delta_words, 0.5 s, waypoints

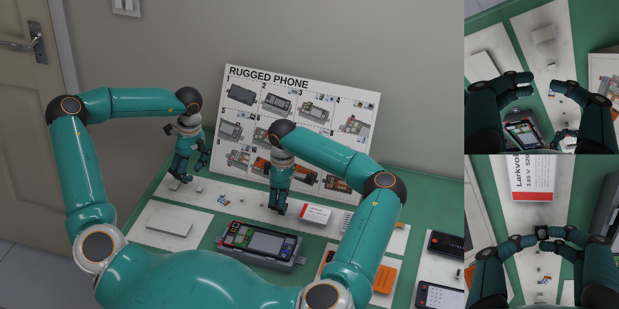R 99 1303 1350, 1 100 0, -31 0 -95, 7, tips 0 -15 129, 12 16 131, -12 3 129. L -130 1254 1419, -1 100 0, 64 1 77, 23, tips 0 20 130, 12 -19 131, -12 -20 131. Base. Camera 1331, -1 64 77, 100 2 0

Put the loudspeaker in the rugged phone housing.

R right 6 up 23 near 80 cw 2 close 7t500503498i500496498m500500500 L right 0 open 1t500500500i500500500m500500500 B500500500
